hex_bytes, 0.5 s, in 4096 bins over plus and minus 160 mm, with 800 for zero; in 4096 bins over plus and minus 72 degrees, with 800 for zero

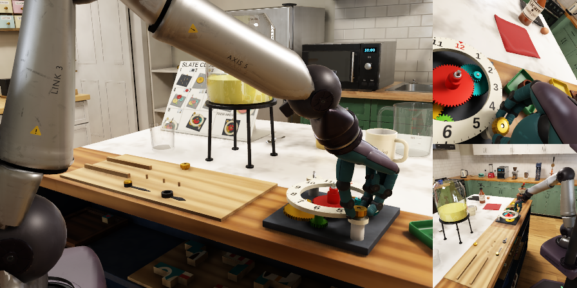R 231 288 656, -1 100 0, 91 1 41, 19, tips 14 28 124, 23 63 125, 6 61 125, -10 42 57, -22 41 52. Base. Camera 359, -1 25 97, 100 3 0

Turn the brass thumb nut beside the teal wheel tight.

7FD8057F3805800C5EF648008008008008008008008008008068117F37F58167EB800800800
